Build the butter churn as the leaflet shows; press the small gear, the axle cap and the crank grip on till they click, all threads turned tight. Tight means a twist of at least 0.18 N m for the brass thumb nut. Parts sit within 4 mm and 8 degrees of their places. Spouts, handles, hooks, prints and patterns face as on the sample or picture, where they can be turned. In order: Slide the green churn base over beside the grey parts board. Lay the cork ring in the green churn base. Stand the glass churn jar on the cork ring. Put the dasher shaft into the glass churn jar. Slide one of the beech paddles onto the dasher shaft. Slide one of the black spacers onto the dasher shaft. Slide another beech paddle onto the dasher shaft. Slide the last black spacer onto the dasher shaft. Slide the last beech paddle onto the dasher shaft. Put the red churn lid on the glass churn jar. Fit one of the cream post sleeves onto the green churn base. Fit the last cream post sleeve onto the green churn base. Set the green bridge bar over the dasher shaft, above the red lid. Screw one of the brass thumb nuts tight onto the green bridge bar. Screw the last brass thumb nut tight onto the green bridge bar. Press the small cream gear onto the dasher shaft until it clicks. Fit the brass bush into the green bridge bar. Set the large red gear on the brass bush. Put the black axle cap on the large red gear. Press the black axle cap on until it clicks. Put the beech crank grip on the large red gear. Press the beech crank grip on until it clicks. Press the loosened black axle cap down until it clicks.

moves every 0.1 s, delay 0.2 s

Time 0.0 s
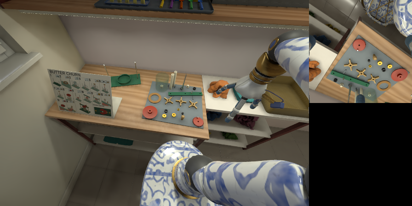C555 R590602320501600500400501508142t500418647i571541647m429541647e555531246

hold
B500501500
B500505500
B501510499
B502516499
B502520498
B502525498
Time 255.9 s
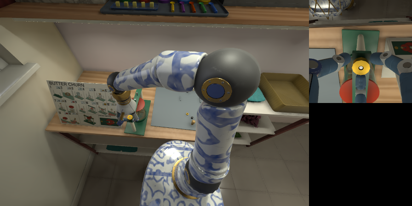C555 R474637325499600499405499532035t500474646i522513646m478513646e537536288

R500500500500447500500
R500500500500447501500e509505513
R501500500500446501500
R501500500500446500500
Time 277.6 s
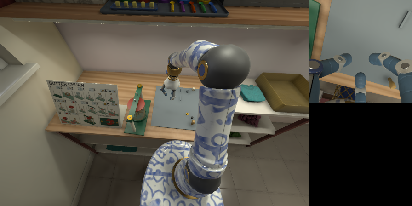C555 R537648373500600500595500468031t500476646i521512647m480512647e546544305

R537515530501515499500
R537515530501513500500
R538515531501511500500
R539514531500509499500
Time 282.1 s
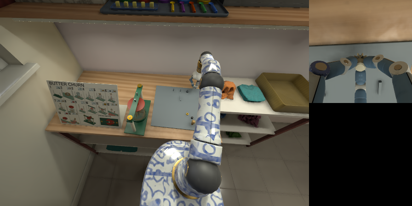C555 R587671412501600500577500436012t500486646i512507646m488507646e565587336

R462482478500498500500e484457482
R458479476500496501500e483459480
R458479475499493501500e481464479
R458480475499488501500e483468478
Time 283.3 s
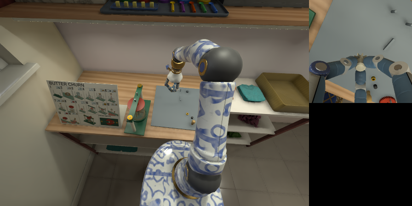C555 R533645382497600501600503508012t500486646i512507646m488507646e547546309

R457480476499474501500
R457481476499477502500i492494496m509494495
R457483476499481501500
R456484475499484501500
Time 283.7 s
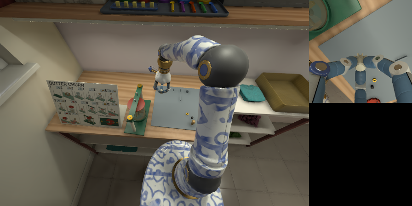C555 R511635369496600499587504550012t500486646i512507646m488507646e543541301

R455485476499487501500
R456486476499490501500
R458487477499493501500
R466491481500496500500
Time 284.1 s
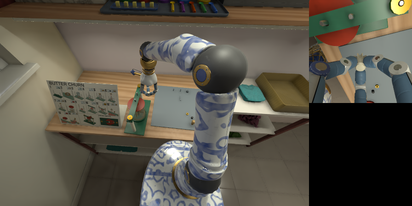C555 R491629358496600497576505565012t500486646i512506646m488507646e538539296

R477495487500498500500
R488497494
hold
R500500500
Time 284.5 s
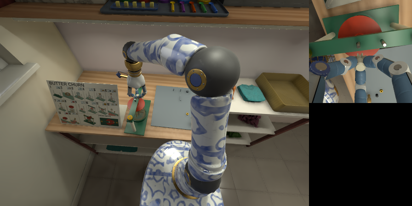C555 R483627354496600497574505567012t500486646i512506646m488507646e534539295

hold
R499500500500499500500
R494503501502495499500
R488507501504492497500
R489508501503494497500
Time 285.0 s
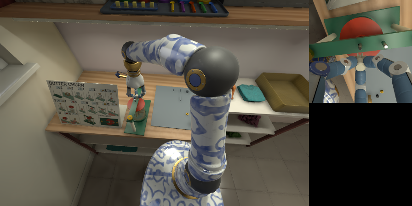C555 R482627354496600497573505568012t500486646i512506646m488507646e533539295

R494508501
R499507501
R500506500
R500504499
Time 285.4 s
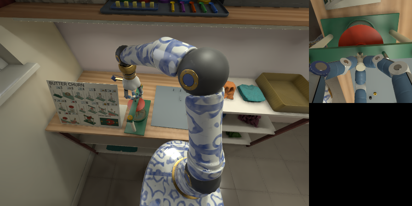C555 R478630354499600500568500573012t500486646i512506646m488507646e531541297

hold
hold
hold
hold
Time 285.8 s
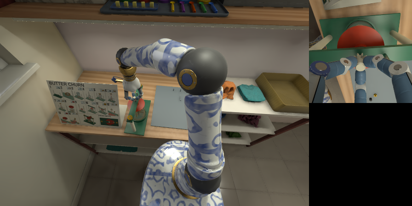C555 R478632354499600500568500573012t500486646i512506646m488507646e531541297

R500502500499499499500t500509496i488493494m512491493
R500504500498499498500t500516491i480489486m520487486
Rt500523486i472484478m528483477
R500502500t500524485i472484478
R500505500m528483477
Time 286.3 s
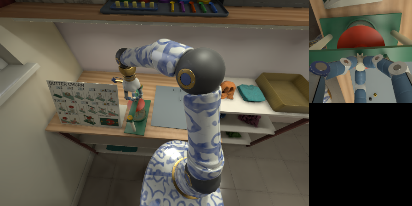C555 R478633354501600499567500574011t500486646i511506645m488506645e530542299

R500509500
R500512500
R500515500499500500500i472484478m529484478e501504508
R500515500
